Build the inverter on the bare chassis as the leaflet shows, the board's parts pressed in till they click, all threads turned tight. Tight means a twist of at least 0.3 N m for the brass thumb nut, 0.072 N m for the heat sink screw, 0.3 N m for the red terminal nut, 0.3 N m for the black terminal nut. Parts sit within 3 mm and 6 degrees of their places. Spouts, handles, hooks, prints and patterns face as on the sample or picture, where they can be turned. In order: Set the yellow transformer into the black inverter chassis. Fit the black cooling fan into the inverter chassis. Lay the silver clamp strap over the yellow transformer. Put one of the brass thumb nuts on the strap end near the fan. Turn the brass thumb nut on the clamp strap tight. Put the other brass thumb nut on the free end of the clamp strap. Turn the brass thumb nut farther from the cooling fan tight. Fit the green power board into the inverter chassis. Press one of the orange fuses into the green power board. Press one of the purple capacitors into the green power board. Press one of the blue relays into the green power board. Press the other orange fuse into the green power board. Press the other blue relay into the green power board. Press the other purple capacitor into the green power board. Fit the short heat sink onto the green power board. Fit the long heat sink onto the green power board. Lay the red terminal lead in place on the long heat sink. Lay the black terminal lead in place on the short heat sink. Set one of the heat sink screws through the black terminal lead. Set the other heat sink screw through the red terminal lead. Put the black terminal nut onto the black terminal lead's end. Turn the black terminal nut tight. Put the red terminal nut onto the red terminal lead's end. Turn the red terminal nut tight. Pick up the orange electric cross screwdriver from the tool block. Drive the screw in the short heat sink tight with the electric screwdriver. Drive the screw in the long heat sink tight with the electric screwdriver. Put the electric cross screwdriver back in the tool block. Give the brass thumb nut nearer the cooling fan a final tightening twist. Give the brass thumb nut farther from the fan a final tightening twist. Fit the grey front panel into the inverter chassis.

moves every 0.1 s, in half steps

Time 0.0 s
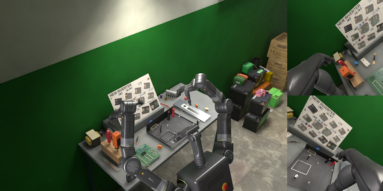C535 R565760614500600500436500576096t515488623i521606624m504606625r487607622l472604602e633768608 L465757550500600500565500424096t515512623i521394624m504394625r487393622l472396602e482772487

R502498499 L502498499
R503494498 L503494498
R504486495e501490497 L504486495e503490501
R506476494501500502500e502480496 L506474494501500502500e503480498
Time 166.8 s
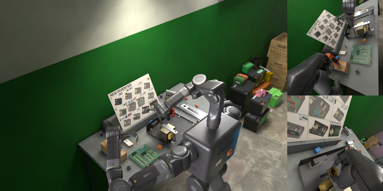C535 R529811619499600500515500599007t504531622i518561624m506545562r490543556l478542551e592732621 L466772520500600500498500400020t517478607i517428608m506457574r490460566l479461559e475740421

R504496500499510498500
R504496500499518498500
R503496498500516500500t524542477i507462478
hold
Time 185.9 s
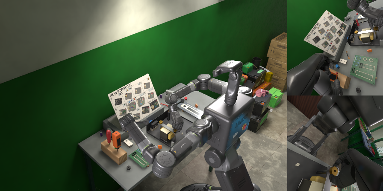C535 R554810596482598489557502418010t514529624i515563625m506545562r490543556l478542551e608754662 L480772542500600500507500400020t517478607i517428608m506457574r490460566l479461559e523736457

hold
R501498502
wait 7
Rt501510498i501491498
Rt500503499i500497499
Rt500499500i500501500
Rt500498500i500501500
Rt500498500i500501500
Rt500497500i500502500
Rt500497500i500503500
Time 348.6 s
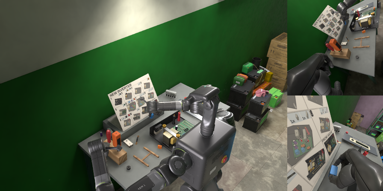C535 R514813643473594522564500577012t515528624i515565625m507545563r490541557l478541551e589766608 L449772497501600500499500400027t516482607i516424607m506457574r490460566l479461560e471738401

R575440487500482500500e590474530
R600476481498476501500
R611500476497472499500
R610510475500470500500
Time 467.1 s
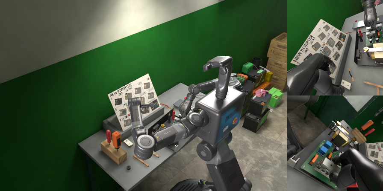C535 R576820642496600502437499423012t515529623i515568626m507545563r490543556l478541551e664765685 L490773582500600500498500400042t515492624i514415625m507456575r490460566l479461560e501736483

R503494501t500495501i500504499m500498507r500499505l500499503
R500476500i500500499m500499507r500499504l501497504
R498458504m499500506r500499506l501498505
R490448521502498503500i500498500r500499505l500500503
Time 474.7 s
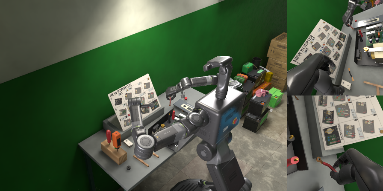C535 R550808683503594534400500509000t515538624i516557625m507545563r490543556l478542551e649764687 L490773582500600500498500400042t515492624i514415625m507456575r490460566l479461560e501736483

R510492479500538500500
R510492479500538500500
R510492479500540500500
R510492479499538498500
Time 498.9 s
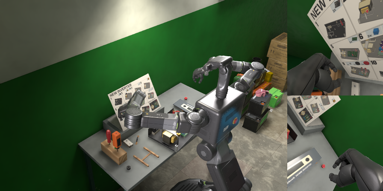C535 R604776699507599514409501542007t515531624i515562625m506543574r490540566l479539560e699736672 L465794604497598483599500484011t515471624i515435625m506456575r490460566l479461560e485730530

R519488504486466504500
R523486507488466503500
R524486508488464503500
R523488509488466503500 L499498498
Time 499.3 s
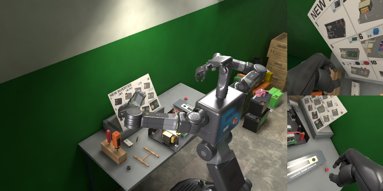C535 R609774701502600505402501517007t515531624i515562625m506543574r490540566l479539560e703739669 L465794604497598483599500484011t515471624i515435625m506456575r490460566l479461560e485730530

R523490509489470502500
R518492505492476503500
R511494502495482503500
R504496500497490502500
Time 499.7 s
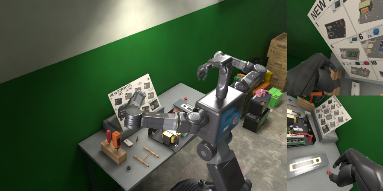C535 R612773702499600500400499501007t515531624i515562625m506543574r490540566l479539560e703739668 L465794604497598483599500484011t515471624i515435625m506456575r490460566l479461560e485730530

hold
R499498498
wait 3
L501498497
R500498496
hold
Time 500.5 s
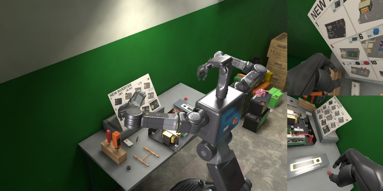C535 R612773702499600500400499501007t515531624i515562625m506543574r490540566l479539560e703739669 L465794604497598483599500484011t515471624i515435625m506456575r490460566l479461560e485730530

hold
R499498498
hold
B497497500
B487489501
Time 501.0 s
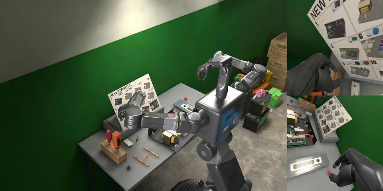C535 R612773702499600500400499501007t515531624i515562625m506543574r490540566l479539560e704739669 L465794604498598483599499484011t515471624i515435625m506456575r490460566l479461560e486730530

B476478502
R514496496500500500500 B469471503
B468470503
L507494500 B473475502
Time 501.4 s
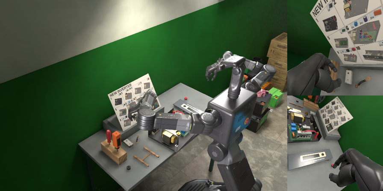C535 R631772700499600500400499500007t515531624i515562625m506543574r490540566l479539560e719740668 L485792601497598483599501485011t515471624i515435625m506456575r490460566l479461560e502730528

B485486501
R481500500
hold
hold
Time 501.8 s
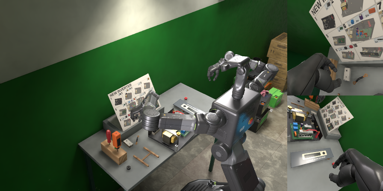C535 R632773701500600499400500500007t515531624i515562625m506543574r490540566l479539560e723738669 L486794601498598483599500485011t515471624i515435625m506456575r490460566l479461560e508731527

hold
hold
hold
hold
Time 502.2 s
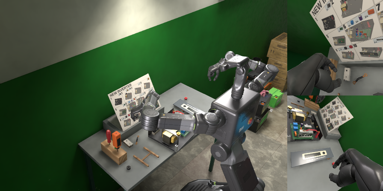C535 R633773701500600499400500500007t515531624i515562625m506543574r490540566l479539560e724739668 L487793601497598483599500485011t515471624i515435625m506456575r490460566l479461560e507730528

hold
hold
hold
L499522498
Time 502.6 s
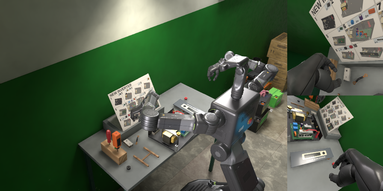C535 R632773701500600499400500500007t515531624i515562625m506543574r490540566l479539560e724739669 L486794601498598483599500485011t515471624i515435625m506456575r490460566l479461560e507730528

L502548499
L502574499
L499588498
L499594498e499536517
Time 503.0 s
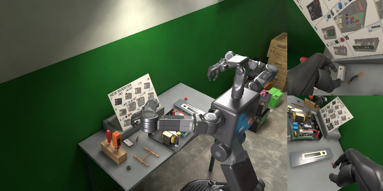C535 R633773701500600499400500500007t515531624i515562625m506543574r490540566l479539560e724739669 L486811601498598482599500485011t515471624i515435625m506456575r490460566l479461560e507737530

L497584499e500530519
L499564498
L501542497
L501520497
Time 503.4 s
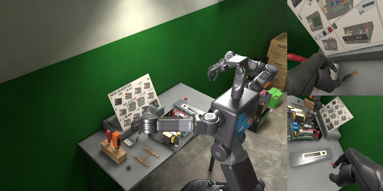C535 R632773701500600499400500500007t515531624i515562625m506543574r490540566l479539560e724739669 L486823601498598482599500485011t515471624i515435625m506456575r490460566l479461560e507743533

hold
L499498498
hold
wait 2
L501524497
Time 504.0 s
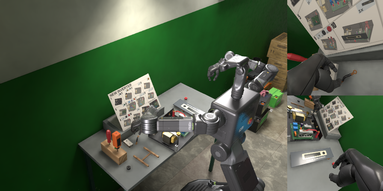C535 R632773701500600499400500500007t515531624i515562625m506543574r490540566l479539560e724739669 L486824601497598483599500485011t515471624i515435625m506456575r490460566l479461560e507744533

L502548496500502500500
L502554496
L499544498
L499524498
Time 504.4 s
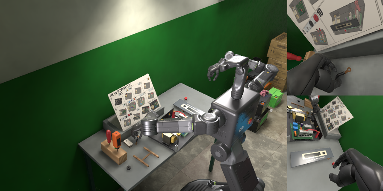C535 R632773701500600499400500500007t515531624i515562625m506543574r490540566l479539560e724739669 L486834601497598482599500484011t515471624i515435625m506456575r490460566l479461560e508749535

L501506497
L501498497
hold
Lt500497500i500502500
Lt500495500i500504500
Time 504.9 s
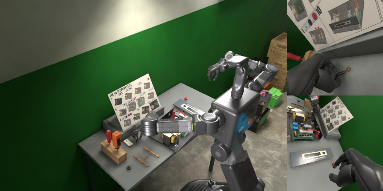C535 R632773701500600499400500500007t515531624i515562625m506543574r490540566l479539560e724739669 L486835601497598483599500484010t515471624i515435625m506456575r490460566l479461560e508750535

Li500504500
Lt499496500i500504500
Lt500496500i501504500
Lt500496500i501504500
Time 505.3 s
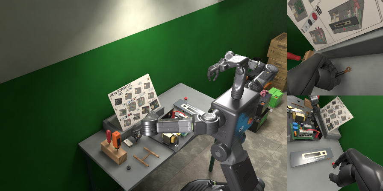C535 R632773701500600499400500500007t515531624i515562625m506543574r490540566l479539560e724739669 L486835601497598483599500484002t515465624i516440625m506456574r490460566l479461560e508750535

Lt500496500i500505500
Lt500495500i500504500
Lt500498499i500502499
Lt501494497i501506497m500500498r500500498l500500499
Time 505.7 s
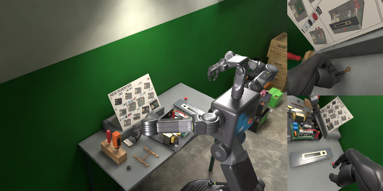C535 R632773701500600499400500500007t515531624i515562625m506543574r490540566l479539560e724739669 L486835601497598483599500484000t515463625i516443626m506456574r490460566l479461560e508750535

Lt501490496i502510496m501500497r500500497l500500497
Lt501489496i502510496
Lm500500497r500500497l501500497
Lm500500497r500500497
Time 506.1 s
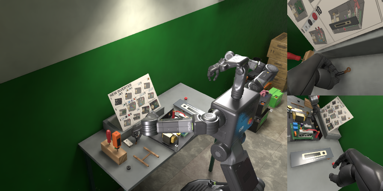C535 R632773701500600499400500500007t515531624i515562625m506543574r490540566l479539560e724739669 L486835601497598483599500484000t515462624i516444625m507456572r490460564l479461557e508750535

Li501509497m500500497r500500497l501499498
Lm500500497r500500497l500500498
hold
L499494498m500500497r500499497l500500498
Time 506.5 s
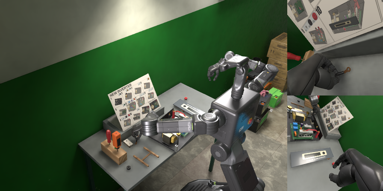C535 R632773701500600499400500500007t515531624i515562625m506543574r490540566l479539560e724739669 L486835601497598483599500484000t515462624i516444625m506456568r490460560l479460554e508750535

L499476498e498482497
L499452498m500500497l500499498e496470491
L499426498e496462479
L501406497t502490497m500500497r499499499l500499499e497454476
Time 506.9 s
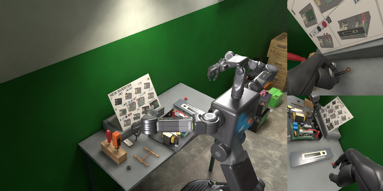C535 R632773701500600499400500500007t515531624i515562625m506543574r490540566l479539560e724739669 L486826601497598483599500484000t515462624i516444625m507456565r490459558l479460552e507744533

L501394497
L503396505500498500500
L514416529500488500500m500499500r500499499l500499499
L527440557500476500500
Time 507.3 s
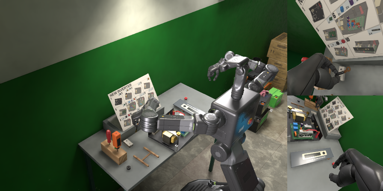C535 R632773700500600500400500500007t515531624i515562625m506543574r490540566l479539560e724739669 L487805603498599483599500488000t515462624i516443625m507455563r490458557l478459551e507736532

L539472572499468498500e510490601
L549494576499464498500e519498611
L557502570500464500500
L563504562500464500500
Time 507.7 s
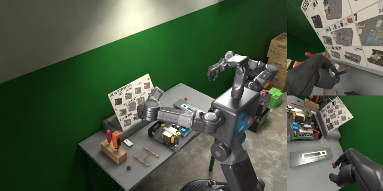C535 R632773701500600499400500500007t515531624i515562625m506543574r490540566l479539560e724739669 L496801618502598483600500510000t515462624i516443625m507455563r490458556l478458551e511735554

L571504552500464500500e536504593
L576502549500464500500e544482595
Re498502501 L579500545500464500500e553468590
L583502540500464500500e554480580
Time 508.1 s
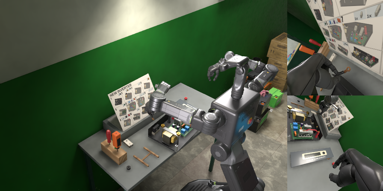C535 R632773701500600499400500500007t515531624i515562625m506543574r490540566l479539560e724739669 L512803630507598484593500536000t515462624i516443625m507455563r490458556l478458551e520733574

L588500537500464500500e551500569
L593502531500464500500e551506565
Re502496499 L598502523502464499500e554498558
Re502502499 L600504515502466499500e551496550
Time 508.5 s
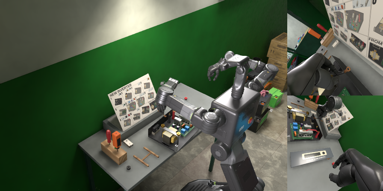C535 R632773701500600499400500500007t515531624i515562625m506543574r490540566l479539560e724738669 L534803638511599487578500563000t515462624i516443625m507455563r490458556l478458551e531732588

L598504508500470500500e543516541
L590502504500472500500e530542528
L559514500501482497500e515556516
L528524499501490497500
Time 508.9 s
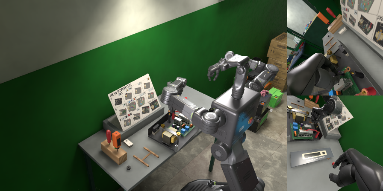C535 R633773701500600499400500500007t515531624i515562625m506543574r490540566l479539560e724739669 L553805640513599489564500576000t515462624i516443625m507455563r490458556l478458551e538739594

L508520497
hold
hold
L501498497
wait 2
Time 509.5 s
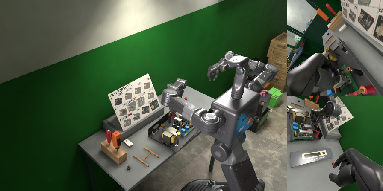C535 R632773701500600499400500500007t515531624i515562625m506543574r490540566l479539560e723739669 L554808640514598489563499578000t515462624i516443625m507455563r490458556l478458551e538742594

L501504497
L501510497
L501514497
L501512497
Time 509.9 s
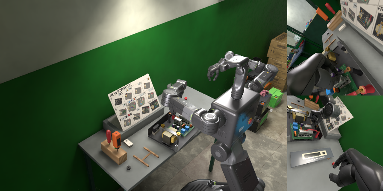C535 R632773701500600499400500500007t515531624i515562625m506543574r490540566l479539560e723739669 L554810640514598489563499578000t515462624i516443625m507455563r490458556l478458551e538743594

L501508497500498500500
hold
hold
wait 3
L500496496
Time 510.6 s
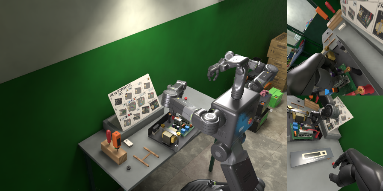C535 R632773701500600499400500500007t515531624i515562625m506543574r490540566l479539560e723739669 L554811640514598489562500578000t515462624i516443625m507455563r490458556l478458551e539744595

Lt501491497i502510496r500499500
hold
hold
L499502498
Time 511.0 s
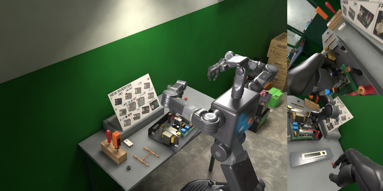C535 R632773701500600499400500500007t515531624i515562625m506543574r490540566l479539560e723739669 L554811640514598489562499578000t515462624i517444625m507455563r490457556l478458551e538744594

L499506498498498497500
L500508500
L500506500498498497500
hold
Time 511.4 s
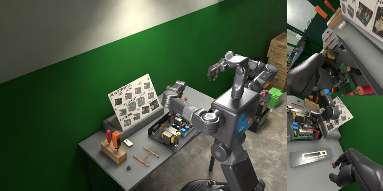C535 R632773701500600499400500500007t515531624i515562625m506543574r490540566l479539560e723739669 L554813640517598488561499579000t515462624i517444625m507455563r490457556l478458551e539745595

L500500496499498498500
hold
hold
L499498498t501493498i501507498
Lt500498499i500502499
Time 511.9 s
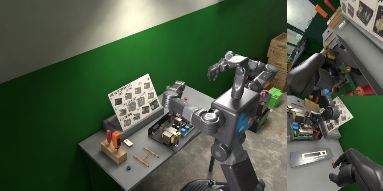C535 R632773701500600499400500500007t515531624i515562625m506543574r490540566l479539560e723739669 L554813640517598487561499580000t515462624i517444625m507455563r490457556l478458551e539746595

Lt500501500i500499500
L501496497t500501500i500499500
Lt500502500i500498500
Lt500502500i500498500
Lt500502500
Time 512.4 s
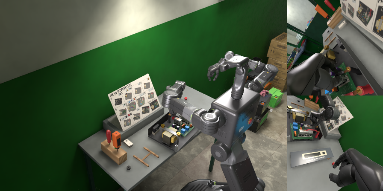C535 R632773701500600499400500500007t515531624i515562625m506543574r490540566l479539560e723739669 L554813640517598487561499579002t515465624i516441625m507455563r490457556l478458551e539746595

Lt500503500m500501503r500501502l500501502
Li499498500r500503504l500501503
Lm500501507r500502506l501502506
Lt500501500m500500505r500500504l500501504
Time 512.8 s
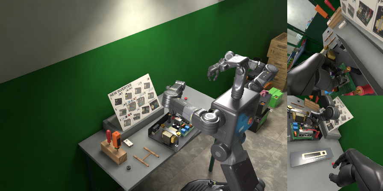C535 R632773701500600499400500500007t515531624i515562625m506543574r490540566l479539560e723739669 L554813640517598487561499579005t515468624i516439625m507456567r490460560l478460554e539745595

Lm500500504r500500503l500500503
Lm500500502r500500502l500500502
L501496497i500499500m500500502r500500502
L501482497m499500502r500500502
